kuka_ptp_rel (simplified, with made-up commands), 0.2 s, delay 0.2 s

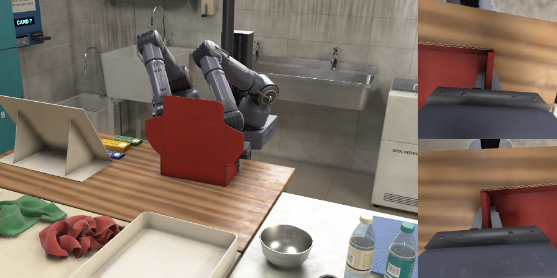R joints -17 56 4 87 -15 66 31, 418 -33 30, -37 -1 -93, -5 100 1, 14. L joints -41 71 -71 99 -137 -70 146, 409 215 22, -34 -2 -94, -5 100 0, 10. Torso joints 487. Base. Camera 1903 727 751, -86 -36 -36, -39 92 2

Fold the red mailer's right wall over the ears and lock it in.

R: PTP_REL {A1 -0.04, A2 -0.03, A3 -0.02, A4 0.06, A5 -0.04, A6 -0.08, A7 0.04}
R: GRIP(6.7)
L: GRIP(8.9)
